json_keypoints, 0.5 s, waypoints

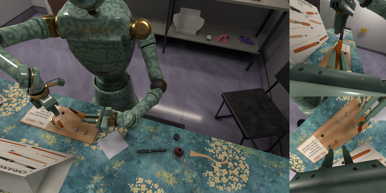R 568 -119 912, 0 3 -100, 61 79 2, 28. L 570 5 864, -5 -99 -9, -100 5 -2, 13. Base. Camera 969 280 1563, -62 0 -79, -4 100 3
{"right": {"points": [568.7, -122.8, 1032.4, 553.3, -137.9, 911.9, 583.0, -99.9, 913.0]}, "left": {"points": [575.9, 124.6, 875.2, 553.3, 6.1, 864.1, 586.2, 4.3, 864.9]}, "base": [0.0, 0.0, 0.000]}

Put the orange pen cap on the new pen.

{"right": {"points": [570.0, -133.8, 952.7, 556.9, -153.9, 832.7, 583.5, -113.6, 832.8]}, "left": {"points": [575.7, 124.6, 875.1, 559.5, 5.8, 864.1, 580.0, 4.7, 864.5]}}
